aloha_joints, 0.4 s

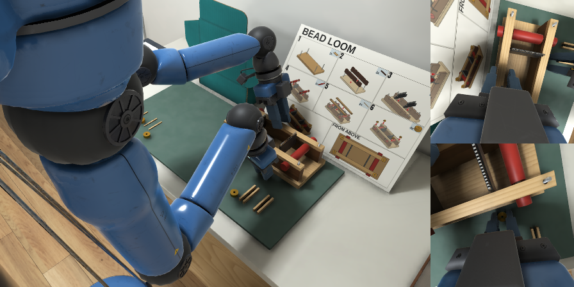R joints -15 3 104 -8 -88 23, 516 -131 31, 34 -6 -94, -16 -99 0, 20. L joints -20 45 47 23 -85 -71, 647 -80 89, 0 -41 -91, -100 0 0, 27. Torso joints 720. Base. Camera -16 -481 734, 51 51 -69, 70 -72 -1
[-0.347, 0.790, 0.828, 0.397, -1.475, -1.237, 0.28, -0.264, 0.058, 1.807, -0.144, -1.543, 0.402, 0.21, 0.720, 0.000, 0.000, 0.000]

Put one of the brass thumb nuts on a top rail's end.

[-0.310, 0.672, 1.162, 0.373, -1.678, -1.094, 0.34, -0.243, 0.127, 1.948, -0.135, -1.745, 0.346, 0.00, 0.720, 0.000, 0.000, 0.000]
